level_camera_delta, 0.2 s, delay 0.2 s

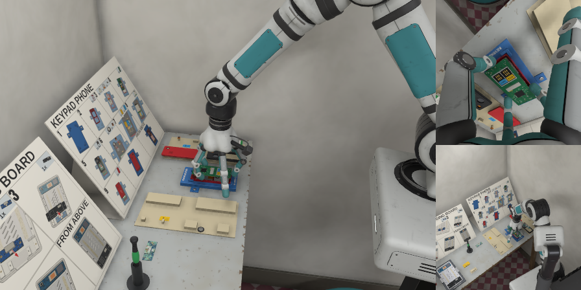R 29 640 846, 0 100 1, -99 0 13, 82, tips 0 -47 146, 109 -36 133, 30 40 146, -30 40 146, -106 -34 135. Camera 1439, 3 55 84, 100 -5 0

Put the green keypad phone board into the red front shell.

R500508500499500501498t500500500i500500500m498499500r501500500l500500500
